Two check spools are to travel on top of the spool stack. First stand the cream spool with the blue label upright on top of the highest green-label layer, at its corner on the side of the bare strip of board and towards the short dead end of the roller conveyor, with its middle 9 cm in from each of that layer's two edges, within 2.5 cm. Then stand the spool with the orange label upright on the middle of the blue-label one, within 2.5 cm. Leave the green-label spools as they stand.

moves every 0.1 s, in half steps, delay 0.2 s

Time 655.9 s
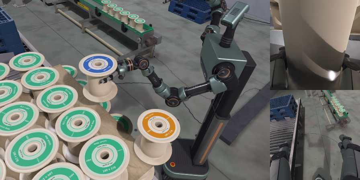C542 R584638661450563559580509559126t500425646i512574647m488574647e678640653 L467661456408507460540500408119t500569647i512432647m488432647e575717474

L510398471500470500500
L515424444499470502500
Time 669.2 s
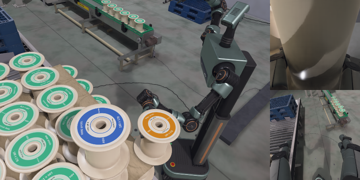C542 R584638661450563559580509559126t500425646i512574647m488574647e678640653 L539689387519495402598499519120t500570646i512431648m488434647e596733438

L508412502500512500500t500475505i500521505
L508398502499514502500
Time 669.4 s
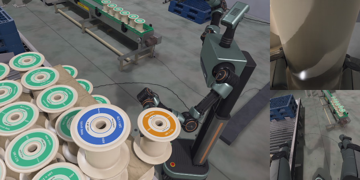C542 R584638661450563559580509559126t500425646i512574647m488574647e678640653 L538683386516495401599500516120t500570646i512431648m488434647e594730437

L506390501499516502500
L505388499500520500500
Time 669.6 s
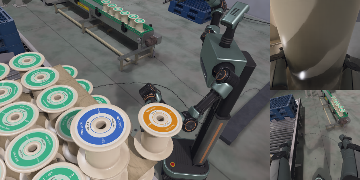C542 R584638661450563559580509559126t500425646i512574647m488574647e678640653 L539676386513495401599500513120t500570646i512431648m488434647e592729437

L505388499498522499500
L507390500498522499500
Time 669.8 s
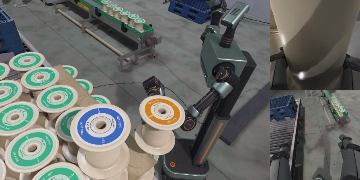C542 R584638661450563559580509559126t500425646i512574647m488574647e678640653 L539664387507495400600500507120t500570646i512431648m488435647e588725435

L506390501500522500500
L506388501500524500500
